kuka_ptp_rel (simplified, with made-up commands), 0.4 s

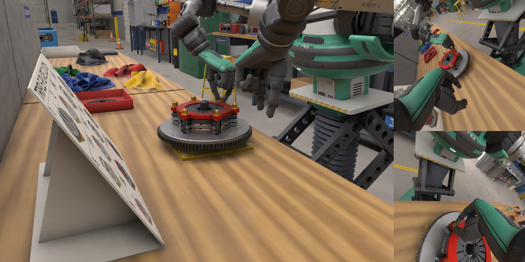R joints 115 35 -111 102 139 -72 -89, 377 -41 120, 0 0 -100, -78 63 0, 1, tips 14 35 124, 16 57 125, 7 44 68, -10 40 60, -21 40 54. L joints 106 73 -93 96 129 -85 -76, 446 290 176, 0 0 -100, 15 99 0, 18, tips 15 -24 124, 15 -70 125, 6 -43 74, -10 -40 66, -22 -39 60. Torso joints 230. Base. Camera 797 820 342, -35 -88 -32, -93 37 -1

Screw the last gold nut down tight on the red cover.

R: PTP_REL {A1 10.99, A2 9.97, A3 -10.89, A4 16.21, A5 -10.82, A6 27.74, A7 40.18}
R: GRIP(0.0)
R: SET_index({index_x 1.0, index_y 0.6, index_z 0.8})
R: SET_middle({middle_x 0.1, middle_y 0.1, middle_z -2.9})
R: SET_ring({ring_x 0.1, ring_y 0.9, ring_z -1.1})
R: SET_little({little_x -0.6, little_y 0.9, little_z -2.3})
L: PTP_REL {A1 -0.16, A2 -0.07, A3 -0.10, A4 -0.10, A5 -0.02, A6 0.12, A7 -0.13}
L: GRIP(17.6)
SET_torso({t1 1.0})
